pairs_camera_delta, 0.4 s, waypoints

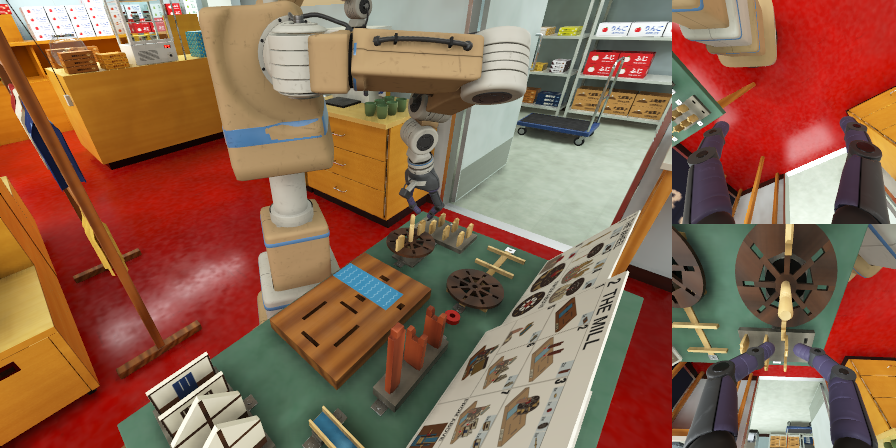R 239 -33 893, 23 70 68, -70 -36 61, 21, tips 0 -19 146, 0 19 147. L 79 -473 1140, 5 84 55, -27 -52 81, 126, tips 0 75 146, 0 -74 147. Base. Camera 597, -4 -83 -55

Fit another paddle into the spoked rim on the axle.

R: position x=+62 y=-39 z=+56 rotation rx=-0.2 ry=+0.0 rz=+0.1 grip=+1 thumb thumb_x=+0 thumb_y=-1 thumb_z=+0 index index_x=+0 index_y=+1 index_z=+0 | L: position x=+0 y=+0 z=+1 | base forward=+0 left=+0 turn_left=+0.0
